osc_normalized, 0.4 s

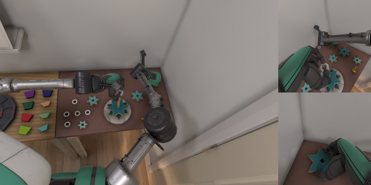R 680 -474 835, 41 -3 -91, -8 -100 0, 38, tips 16 9 125, 15 81 126, 6 44 71, -10 40 63, -21 40 58. L 466 -282 1018, -15 -39 -91, -94 33 1, 10, tips 18 -28 107, 19 -63 108, 6 -45 63, -10 -43 56, -22 -41 51. Base. Camera 103 -249 1667, 49 -15 -86, -3 -99 15

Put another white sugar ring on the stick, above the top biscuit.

[0.000, 0.000, 0.000, 0.000, 0.000, 0.000, 0.52, 0.001, 0.016, 0.000, 0.003, -0.009, -0.002, 0.000, 0.001, -0.024, 0.001, -0.002, -0.025, -0.001, -0.002, -0.016, 0.000, -0.005, -0.273, 0.000, 0.000, 0.000, 1.00, 0.000, 0.000, 0.000, 0.000, 0.000, 0.000, 0.000, 0.000, 0.000, 0.000, 0.000, 0.000, 0.000, 0.000, 0.000, 0.000, 0.000, 0.000]
